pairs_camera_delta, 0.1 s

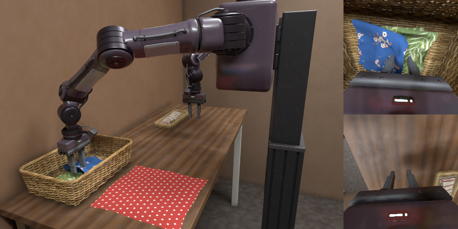R 118 8 1282, 3 96 28, -92 -8 39, 33. L -349 195 925, 3 95 31, -39 30 -87, 36. Base. Camera 489, -3 -96 -29

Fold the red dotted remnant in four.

R: position x=+0 y=+0 z=+0 | L: position x=-6 y=+3 z=-11 rotation rx=-0.7 ry=+0.0 rz=+0.1 | base forward=+0 left=+0 turn_left=+0.0
